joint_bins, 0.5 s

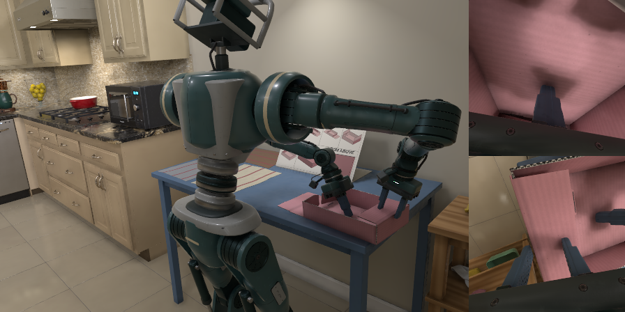R joints 75 79 -103 108 92 -57 30, 365 -347 875, 1 25 -97, 7 96 25, 46. L joints 62 -6 -99 69 74 -48 -18, 374 -204 818, -4 -48 -88, 100 -8 0, 0. Torso joints 454. Base. Camera -672 -778 1374, 65 70 -28, 72 -69 -7

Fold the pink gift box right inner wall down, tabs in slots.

126 113 122 134 84 114 169 84 128 128 128 128 128 128 128 0 128 128 128 128
